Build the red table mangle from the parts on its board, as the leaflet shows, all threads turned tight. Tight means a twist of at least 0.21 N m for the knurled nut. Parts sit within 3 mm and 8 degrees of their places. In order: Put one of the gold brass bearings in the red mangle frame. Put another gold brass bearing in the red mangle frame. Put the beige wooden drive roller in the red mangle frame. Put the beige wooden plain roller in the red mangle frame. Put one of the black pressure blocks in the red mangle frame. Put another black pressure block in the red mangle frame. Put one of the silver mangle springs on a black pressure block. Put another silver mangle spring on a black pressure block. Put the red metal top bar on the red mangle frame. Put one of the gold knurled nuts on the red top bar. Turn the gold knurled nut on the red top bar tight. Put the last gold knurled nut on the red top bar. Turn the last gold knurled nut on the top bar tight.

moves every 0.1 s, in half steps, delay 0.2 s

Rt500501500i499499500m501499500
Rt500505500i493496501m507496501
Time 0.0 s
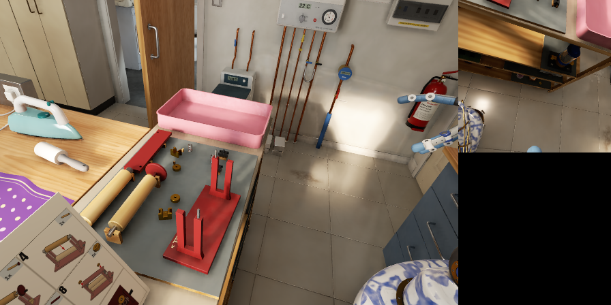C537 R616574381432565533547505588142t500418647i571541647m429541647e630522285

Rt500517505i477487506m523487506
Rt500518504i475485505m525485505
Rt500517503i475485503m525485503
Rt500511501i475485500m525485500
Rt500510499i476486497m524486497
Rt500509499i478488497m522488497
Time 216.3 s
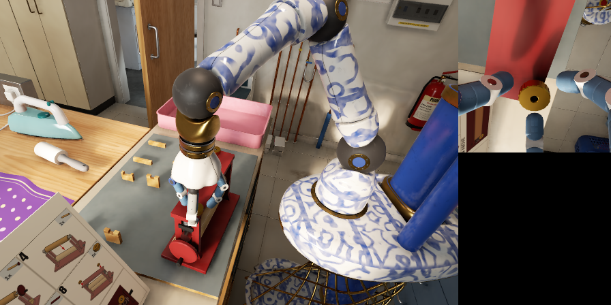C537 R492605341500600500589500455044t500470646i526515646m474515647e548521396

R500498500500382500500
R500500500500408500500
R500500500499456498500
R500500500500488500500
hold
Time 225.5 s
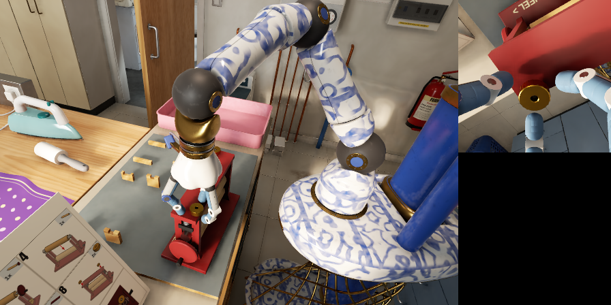C537 R492605341500600500595500531044t500470647i526515646m474515647e542527403

R500500500500500500500
hold
Rt500505500i496498500m505498500
hold
Rt500505500m505497500
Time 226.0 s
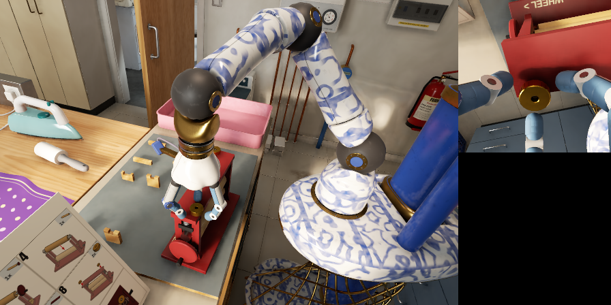C537 R491605341500600500587500549044t500470647i526515646m474515647e540529405

Rt500505500i496498500m505497500
Rt500505500m504497500
Rt500505500i496498500m505497500
Rt500505500i496498500m505497500
Rt500505500m505497500
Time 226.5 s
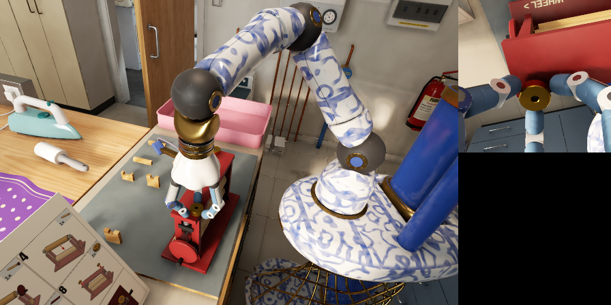C537 R491605341500600500587500549029t500479647i520512646m481511647e540529405

Rt500500499i496498501m500500499
Rt500504498i496498498m506497497
Rt500510495i489494494m513492493
Rt500514494i485491491m519489490
R500500500500524500500t500511495i488493493m515491492e503496497
R500500500500568500500i489493494
R501500502501600502500m513490493
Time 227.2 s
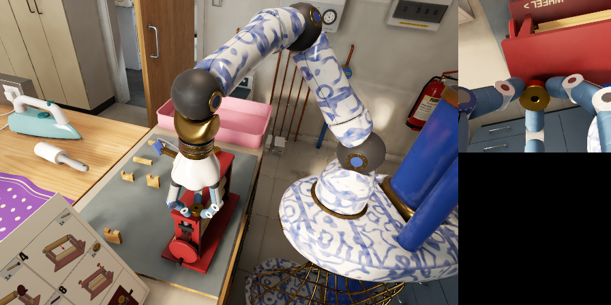C537 R492605341500600500588500547021t500482646i517510646m484510647e540529405

R501500502501610502500t500511495i487493494m514489492
R501500502501610502500t500513494i485492492m515488491
R501500502500610500500t500514493i484491491m517487489
R501500502500612500500t500515493i483490491m518487489
R501500502500610500500e518486474
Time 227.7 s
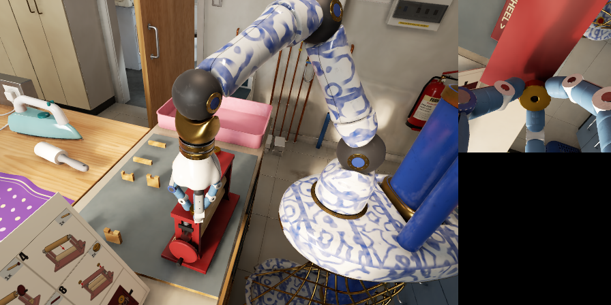C537 R492606341500600500591500458021t500482646i517510646m485510646e547523398

R501500502501610502500
R501500502501610502500
R500500500500610500500
R501500502500610500500
R501500502500610500500
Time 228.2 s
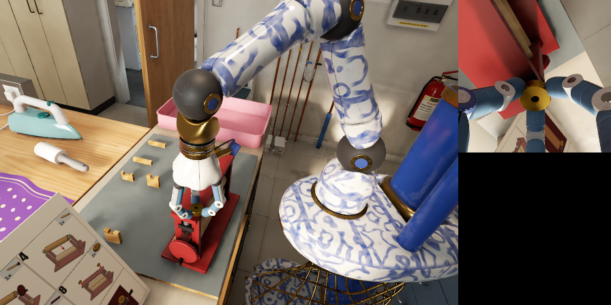C537 R491606341499600500510500400021t500482646i516510646m485510646e552519390

R502500499501610502500i483490490m517486489
R500500500501612502500
R500500500500612500500
R500500500500610500500
R501500502500610500500e505498492
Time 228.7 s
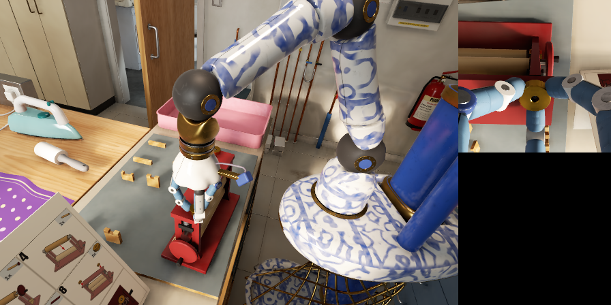C537 R491606341500600500419500441021t500482646i517510646m485510646e556517384

R500500500501610502500
R500500500501610502500
R500500500501610502500
R500500500500610500500i483491491m517485489
R500500500500612500500
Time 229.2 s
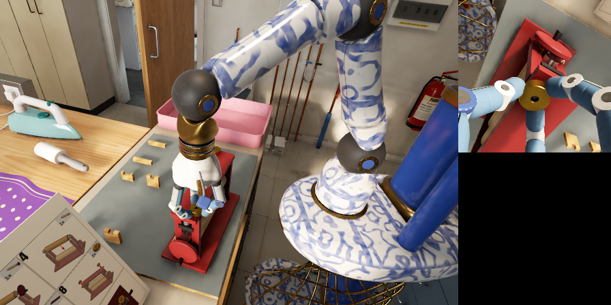C537 R492606341500600500408500539021t500482646i516510645m485510646e558516380

R500500500501612502500
R501500502501610502500
R500500500501610502500
R500500500501610502500
R500500500500610500500
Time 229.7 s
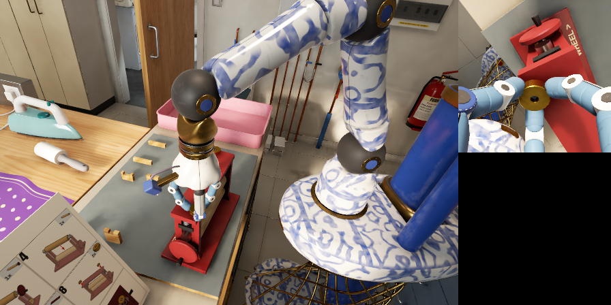C537 R492606341500600500487500599021t500482646i516510646m484509646e559516377

R500500500500586500500
R501500502500542500500
Rt500513494i487491493m514487491
Rt500511495i490493494m511489493
Ri490493495
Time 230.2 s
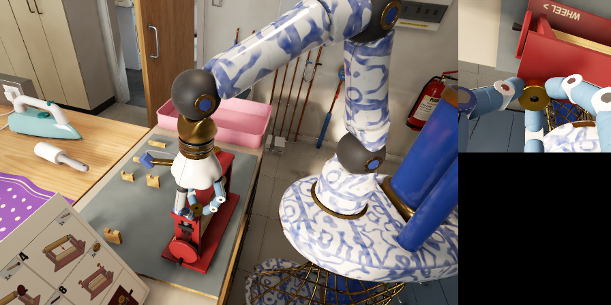C537 R492606341500600499555500584021t500482646i516510645m484509646e560515375

R500500500t500506498i495497498m506494497
Rt500501500i499500500m501500500
Rt500499500i500501500m499501500
R500500500i501501500
Rt500498499i501501499m498501499
Rt500498500i502501500m498501500
Rt500491500i508504500m492505500
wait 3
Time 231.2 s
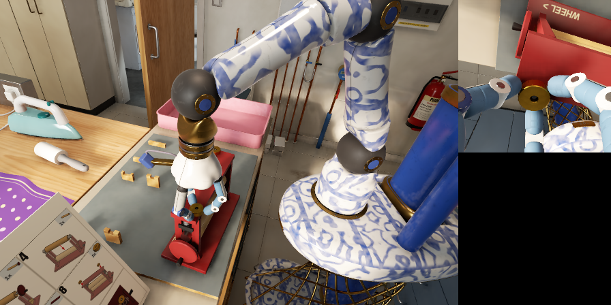C537 R492606341501600500554500584031t500476647i520512646m480511647e560515375

Ri501501501
hold
R500500500500474500500
R500500500500428500500e494500513
R500498500500394500500
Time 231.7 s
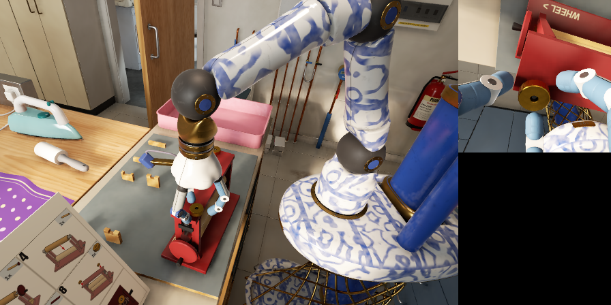C537 R492606341500600500552500585044t500470647i526515647m474515647e560515375

R501498502500382500500
R500500500500380500500
R500500500499382498500
R500500500499382498500
R500500500500382500500
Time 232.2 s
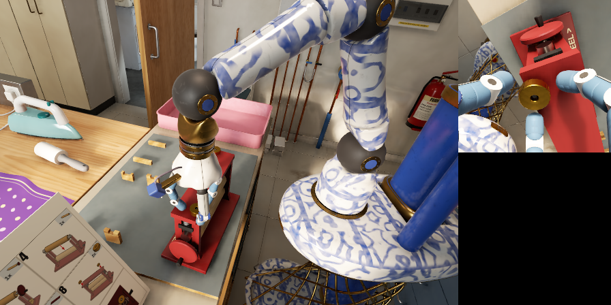C537 R492606341500600500456500590044t500470647i526515647m474515647e559515378

R500500500500382500500
R500500500499382498500e490504519
R500500500499382498500
R500500500499382498500
R500500500500380500500
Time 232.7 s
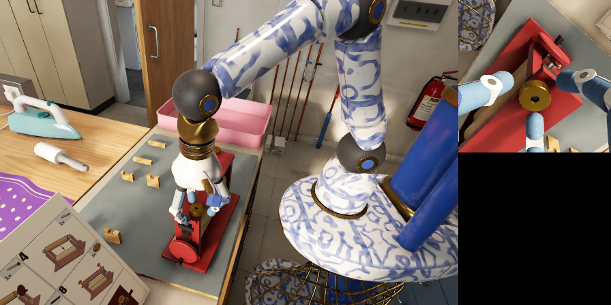C537 R492606341500600500400500501044t500470647i526515647m474515647e557516381

R500500500500380500500
R501500502500382500500
R501500502501382497500e486508525
R500498500501382497500
R498500501499382498500
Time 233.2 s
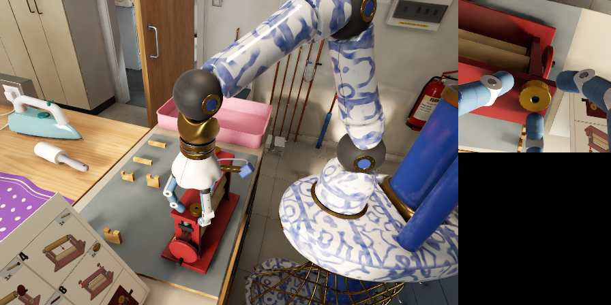C537 R492606341499600500455500411044t500470647i526515647m474515647e555517385

R500500500500382500500
R500500500500382500500e481512529
R500500500499382498500
R500500500499382498500
R500500500500382500500
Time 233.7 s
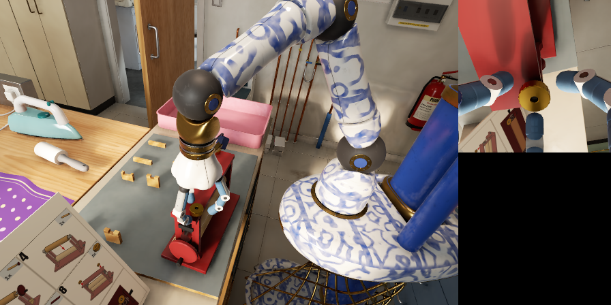C537 R492606341500600500560500420044t500470647i526515647m474515647e551520392

R500500500500380500500
R500500500499380498500e467530538
R500500500499382498500
R500500500500410500500
R500500500500456500500
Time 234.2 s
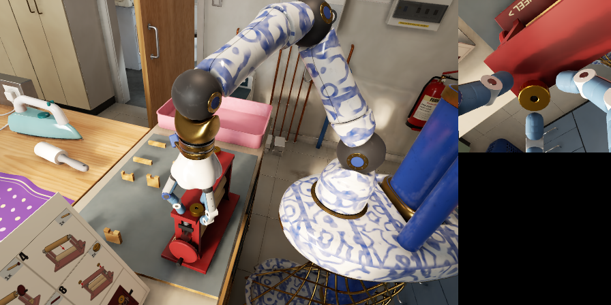C537 R492606341500600500598500519044t500470647i526515647m474515647e544526401

hold
R500500500
hold
Rt500505500i495497500m505497500
hold
Rt500505500i495497500
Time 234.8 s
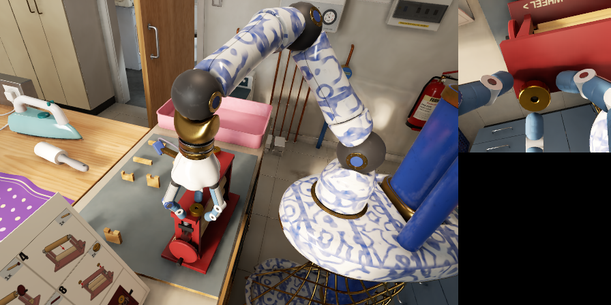C537 R491606341500600500588500547044t500470647i526515647m474515647e540529405

Rt500505500i495497500m505497500
Rt500505500i495497500m505497500
Rt500505500i495497500m505497500
Rt500505500i495497500m505497500
Rt500501500i497498500m501499500
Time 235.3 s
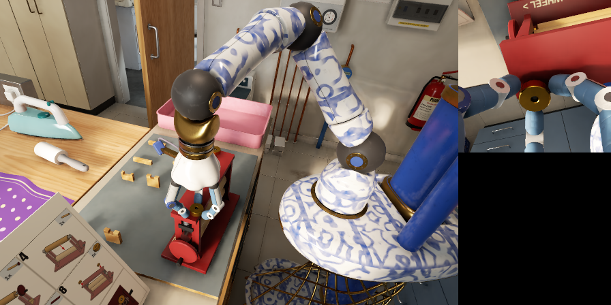C537 R491606341500600500588500547028t500478647i519511647m481511647e540529405

Rt500506497i492495496m508495496
Rt500511494i485491491m515491491
Rt500516492i480489487m520489488
hold
R502498499500524500500t500514493i482490489
R502500499500568500500
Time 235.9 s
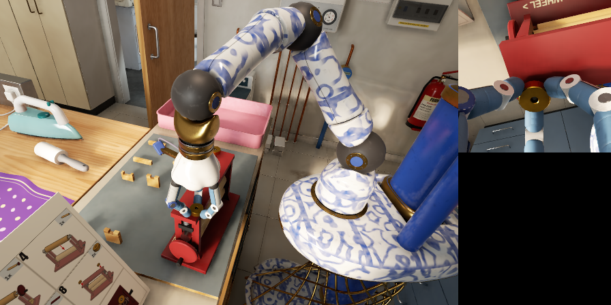C537 R491606341500600500588500547021t500481646i515509646m484509646e540529405

R502500499501598502500t500512495i484493492m516490491
R500500500501608502500t500510496i485494493m513491493
R500500500501610502500t500512494i483494491m515490491
R500500500500610500500t500514494i481493490m517489490
R500500500500610500500t500514493i480492489m518488489e520486473
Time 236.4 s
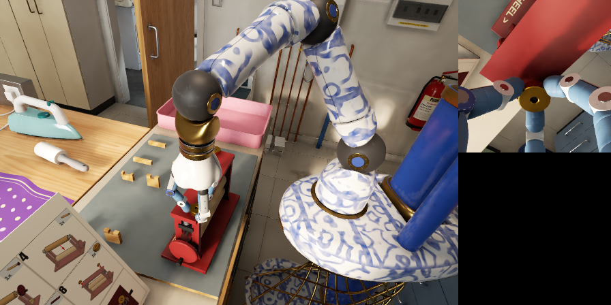C537 R492606341500600500597500475021t500481646i516508646m484510646e545524399

R500500500501610502500
R500500500501610502500
R500500500500610500500
R500498500500610500500
R500498500501610502500
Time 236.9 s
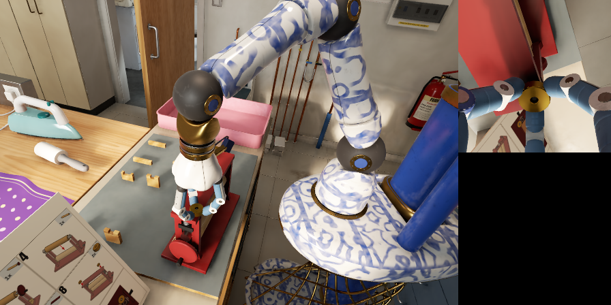C537 R492606341500600500529500404021t500481646i516508646m484509646e552519391

R500500500501610502500
R500500500500610500500
R501498502500610500500
R501498502501610502500
R501500502501610502500i480493489m517487489e505498490
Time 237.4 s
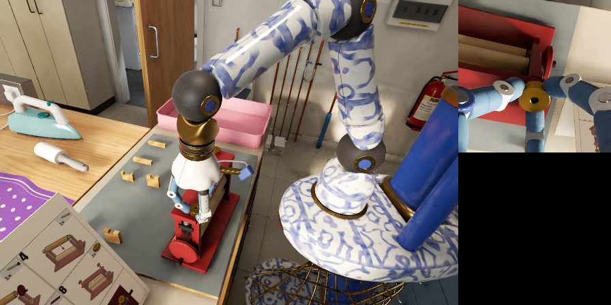C537 R492606341500600500432500426021t500481646i516508646m484509646e555517385

R501498502500610500500
R501498502500610500500
R501500502501610502500
R501498502501610502500
R501498502500610500500
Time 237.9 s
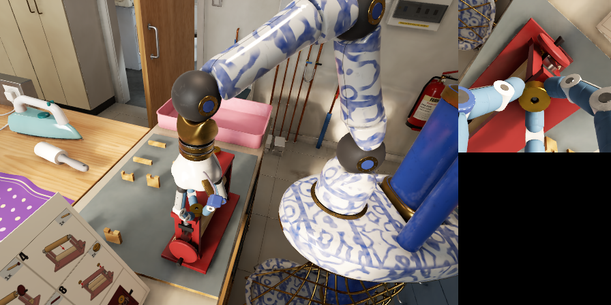C537 R492606341500600500402500520021t500482646i516509646m484509646e557516381

R501498502500610500500
R501498502500610500500
R501498502501610502500
R503498501501610502500
R503498501500610500500
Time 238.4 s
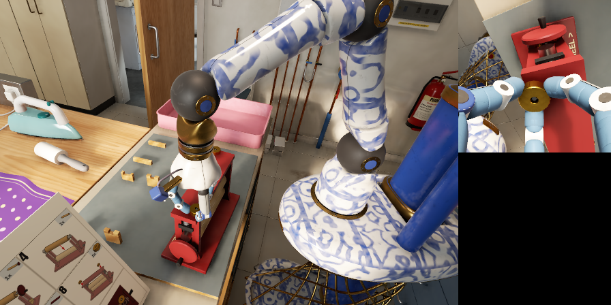C537 R491606341500600500467500594021t500481646i516509646m484509646e559516378

R503498501500610500500
R503498501500586500500
R503498501500542500500
hold
hold
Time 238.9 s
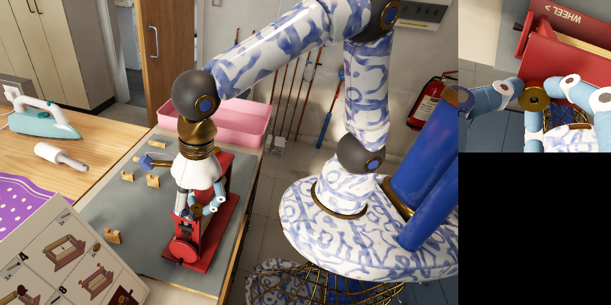C537 R491606341500600499553500585021t500481646i516509646m484509646e560515375

Rt500511496i485495493m514491493
Rt500504499i495498498m505497498
Rt500499500i501500500m499500500
Ri501501500m499501500
R500500500t500499499i501501499m498501499
Rt500498499i501501499
Rt500494500i505504500m495503500
Rt500491500i508505500m493505500
Rt500494501
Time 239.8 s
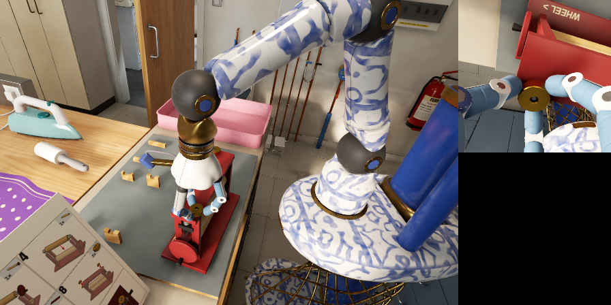C537 R491606341500600500554500584026t500478646i518509646m481510646e560515375

Ri504503500m496503500
R500500500500494500500
R500500500500454500500
R500498500500412500500
R500498500500392500500e493500515
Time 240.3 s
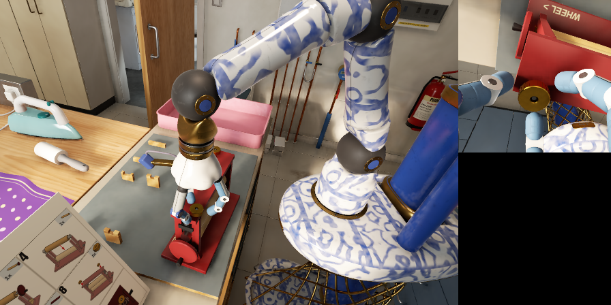C537 R492606341500600500553500585043t500470647i525515646m475515646e560515375

R500500500500388500500
R500500500500390500500
R500500500500390500500
R500500500499388498500
R501500502501388497500
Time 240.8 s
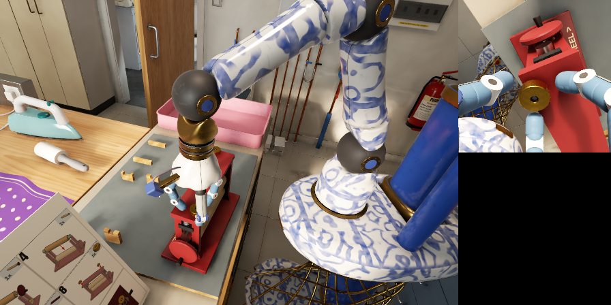C537 R491606341500600500462500593043t500471647i525515646m474515646e559515378

R500498500500390500500
R500498500500390500500
R500498500499388498500e490504519
R498500501499388498500
R499500503500388500500
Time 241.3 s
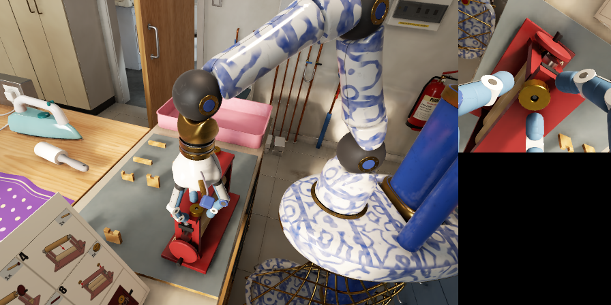C537 R492606341499600500401499514043t500471647i525515646m474515646e558516380

R502500499500388500500
R502500499501390497500
R500500500501390497500
R498500501499388498500e485508523
R500498500500388500500
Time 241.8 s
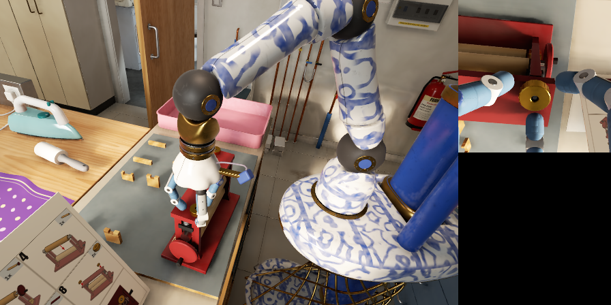C537 R492606341500600500438500421043t500471647i525515646m474515646e555517385

R500498500500390500500
R500500500499390498500
R498500501499388498500e479514529
R500500500499388498500
R500500500500390500500
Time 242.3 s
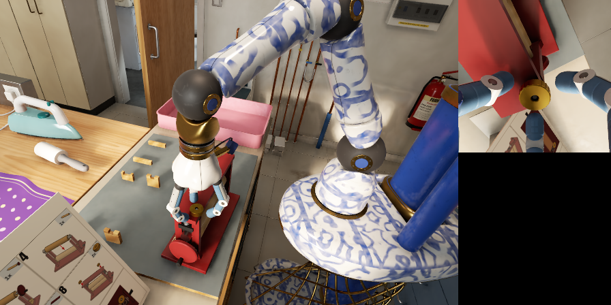C537 R491606341500600500537500407043t500471647i525515646m474515646e552519391

R500500500500398500500
R500500500500436500500
R500500500500476500500
hold
hold
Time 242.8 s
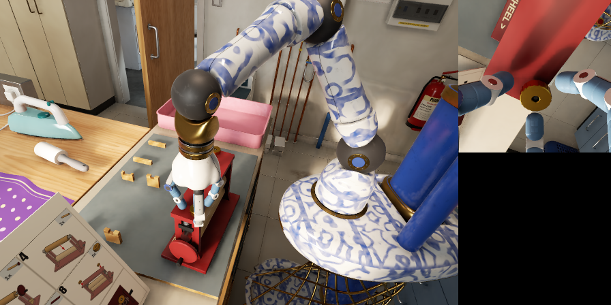C537 R491606341500600500596500471043t500471647i525515646m474515646e547523397

Rt500503500i499499501m502499501
R500498500t500506500i497498501m503498501
Ri496498500m504498500
Rt500506500i495497500m505497500
Rt500506500i495497500m505497500
Rt500506500i495497500m505497500
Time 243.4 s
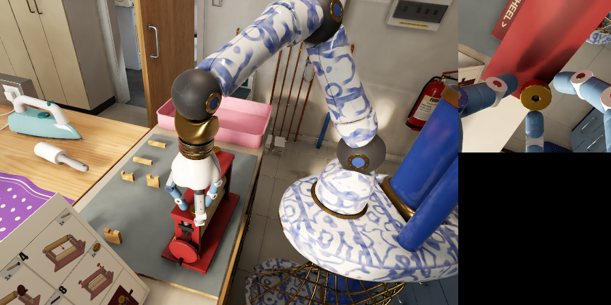C537 R491606341500600500596500473036t500475647i523514647m477514647e547523397

Rt500506500i495497500m505497500
Rt500503500i495497500m505497500
Rt500504498i496497498m505497498
Rt500511495i487493493m513492493
Rt500517491i479488487m521488487
Rt500519490i477487485m523487485
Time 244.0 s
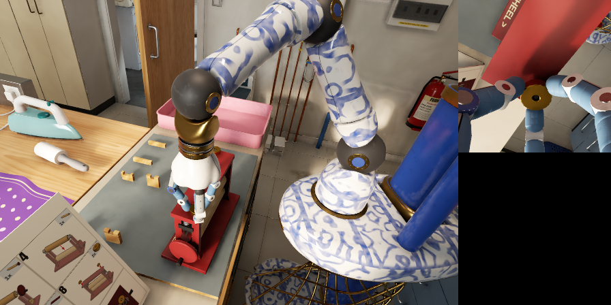C537 R491606341500600500596500473023t500482647i518510648m482510648e547523397

R500500500500508500500
R500500500500544500500m522488486e504496494
R501500502500582500500i478487486
R501500502500600500500
R502500499501602502500
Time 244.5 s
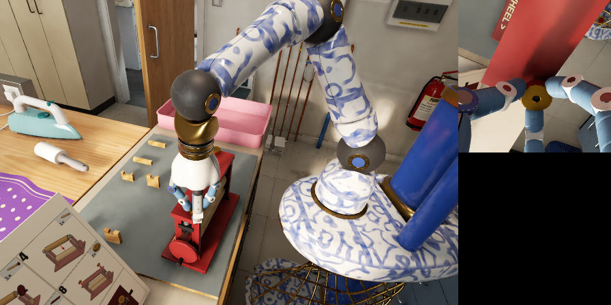C537 R491606341500600500592500460020t500483646i517510646m484509646e547522397

R502500499501604502500
R500500500500604500500
R500500500500604500500
R500500500501604502500
R499500498501604502500
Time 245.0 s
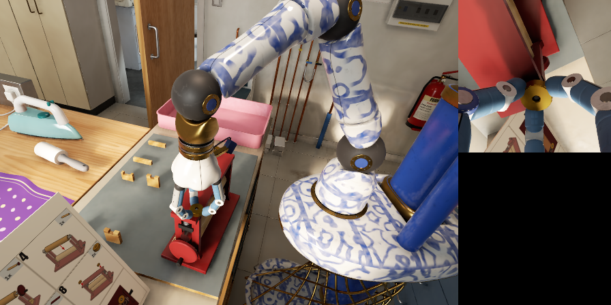C537 R491606341500600500520500402020t500483646i517509646m484509646e552519390

R499498498501604502500
R499498498499604503500
R499500498499602503500m521489487
R499498498500604500500
R497498499500604500500e504500492
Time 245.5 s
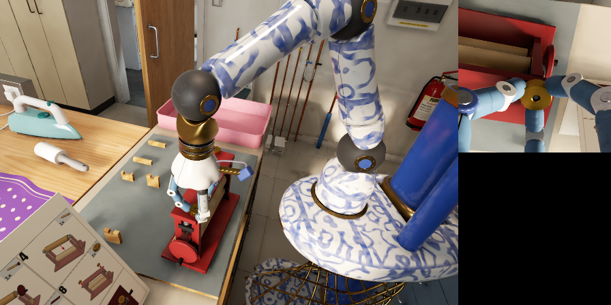C537 R491606341500600500430500428020t500483646i517509646m484509646e556517384

R497498499501604502500
R497498499501604502500
R497498499501604502500
R496498500501602502500
R496498500501592502500i476490486m519487487
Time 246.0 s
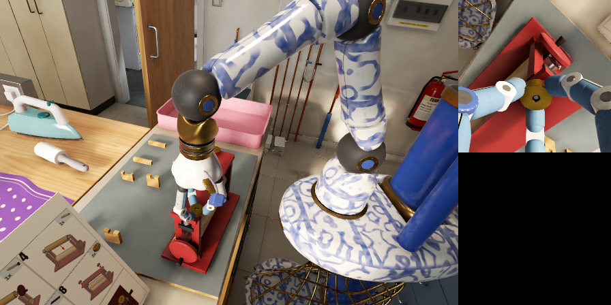C537 R492606341500600500401500517020t500483646i517508646m485510646e557516381

R496498500501578502500
R496498500501566502500m518485488
R494498500501556502500
R496498501500544500500i475494487m516482488
R499498503500534500500i476498488m517480487
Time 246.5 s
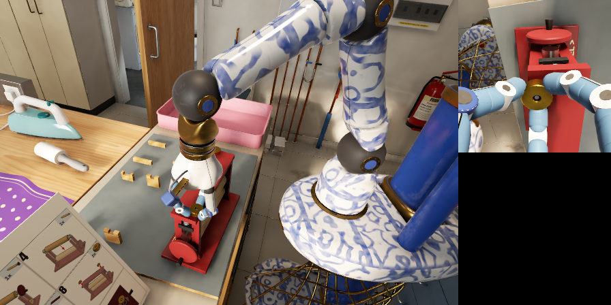C537 R492606341500600500443500582020t500483646i518506646m486513646e559516378

R499498503501520502500
Ri475501488m515477486
R499498503500502500500t501518490i475502488m514476486
Rt501518490i474503488m514475486
Rt501514493i480499491m513482490
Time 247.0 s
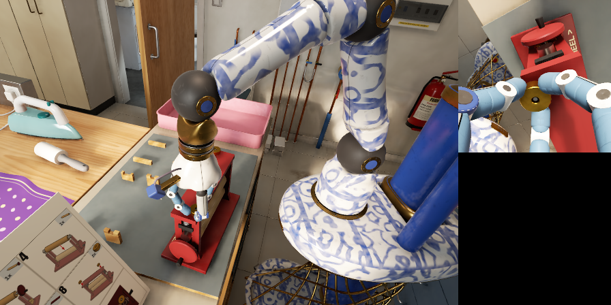C537 R491606341500600500466500594020t500483646i517502645m487514646e559516377

Rt500505498i493500498m504494498
Rt500499500i501500500m500501500
Rt500499500i501501500m499501500
R499498503t500499500i501502500m498500500
Rt500499500i501502500m498500500
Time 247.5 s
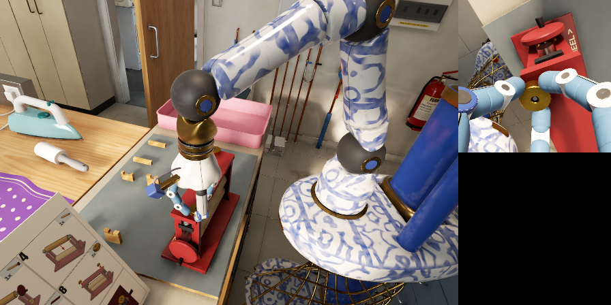C537 R491606341500600500467500594023t500481647i519502646m487515646e559516377

Rt500495499i504505500m495501500
Rt500490499i507509500m491501500
Ri505509501m492500500
Rt500495500m494499500
Ri501504501m497499500
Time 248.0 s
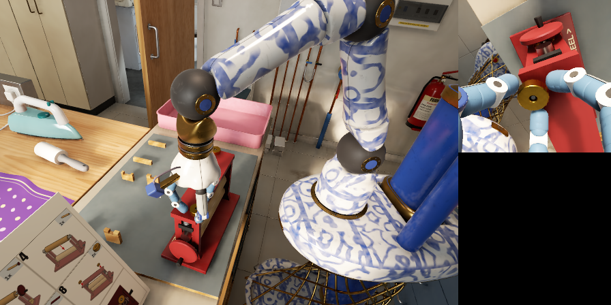C537 R491606341500600500467500594036t500473646i524509646m480516646e559516377

Rm498499500
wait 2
Rt500504500i495498500m504497500
hold
Rt500504500
Rt500504500i496497500m504498500
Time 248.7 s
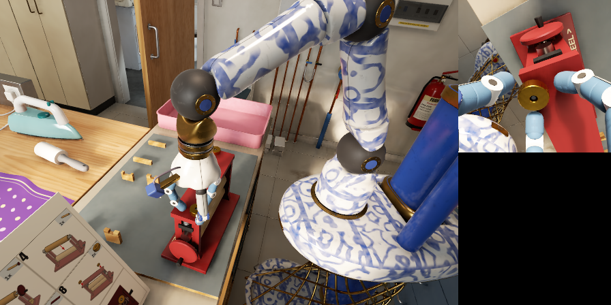C537 R491606341500600500467500594038t500472646i523513647m477513646e559516377

Rt500504500i496497500m504498500
Rt500504500i496497500m504498500
Rt500504500i495497500m504498500
Rt500504500i495498500m502499500
Rt500502501i499500500m499500500
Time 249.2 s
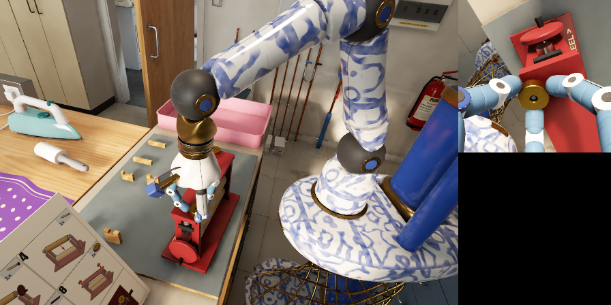C537 R491606341500600500467500594026t500478646i518510647m482511647e559516377

Rt500507497i490494494m510494495
Rt500514492i480488487m521488488
Rt500515492i480488487m521488488
R500500500500516500500t500513493i482489489m519489489
R500498500500546500500t500514493i481489489
R500498500501564502500m518488489
R500498500501566502500t500515492i478490487m518485488
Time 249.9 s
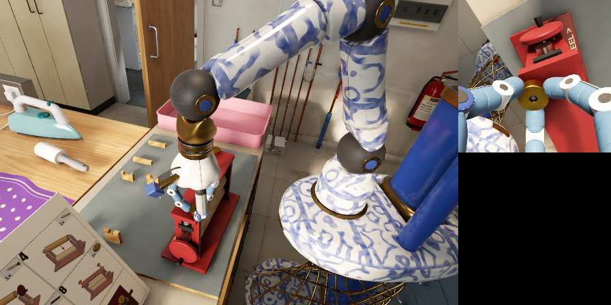C537 R491606341500600500471500596021t500481646i515508646m484510646e559516377

R498498501500558500500t500518491i474491484m518481486
R496498500500550500500t500520490i470492482m518478485
R500498500500542500500i471494484m518476485
R502498499500538500500i473497485m518474484
R500498500500528500500i472499485m517473483
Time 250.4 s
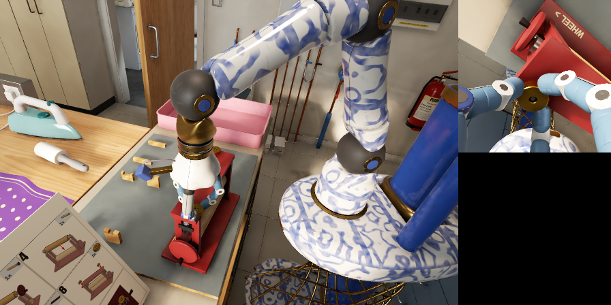C537 R491606341501600500525500597020t500481645i516502645m488515646e560516376

hold
Ri471501485m516471483
Ri471502485m515470483
Ri470503486
Rt501518490i470504486m515469483
Rt501514493i477501489m514477487
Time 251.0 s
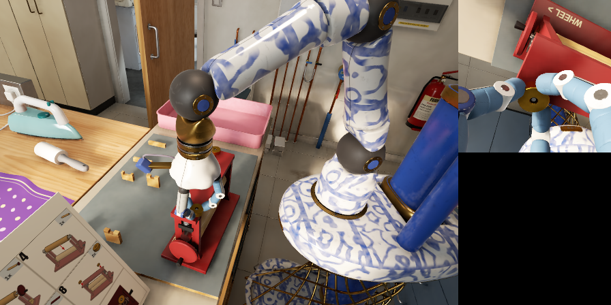C537 R491606341501600500542500591019t500482645i516501645m488515646e560516375

Rt500505498i493500497m505493497
R502498499t500499500i501500500m501501500
Rt500499500i501501500m499501500
Rt500498500i500502500m498500500
Rt500498500i500502500m497500500
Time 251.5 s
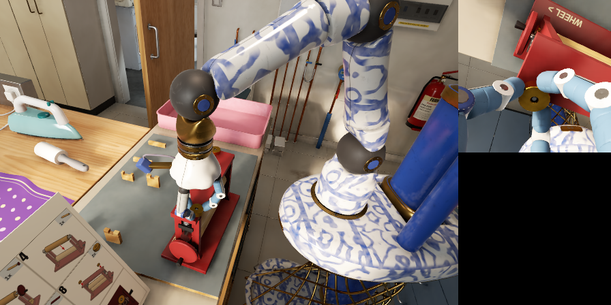C537 R491606341501600500543500591023t500481646i518501645m487516646e560516375

Rt500494500i505506500m494501500
Rt500492500i509510500m491501500
Ri507511500m492499500
Rt500497501i503508501m494499501
Rt500499501m497499501
hold
